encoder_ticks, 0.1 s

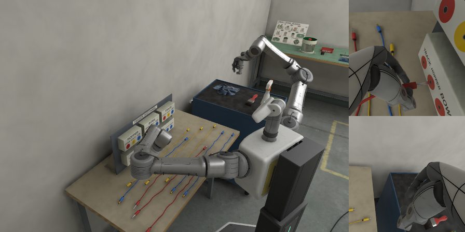R joints 104 86 -64 87 -88 89 -134, 595 -353 463, 5 16 -99, 96 -29 0, 9, tips 17 32 122, 18 69 124, 6 47 80, -10 43 72. L joints 68 76 -71 110 -122 93 0, 601 391 80, 63 -4 -78, 36 -87 34, 2, tips 18 -37 122, 19 -62 124, 7 -49 67, -12 -47 60. Torso joints 652. Base. Camera -469 951 1171, 67 -50 -54, -59 -80 1
3230,3032,1325,3043,1042,3064,527,9,17,32,122,18,69,124,6,47,80,-10,43,72,2822,2911,1245,3300,664,3102,2051,2,18,-37,122,19,-62,124,7,-49,67,-12,-47,60,652,0,0,2048

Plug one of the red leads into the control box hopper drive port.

3228,3033,1325,3046,1042,3062,529,9,17,33,122,18,69,123,6,47,80,-10,43,72,2828,2907,1235,3291,660,3095,2053,0,18,-42,120,20,-57,122,7,-49,67,-12,-47,60,654,0,0,2048
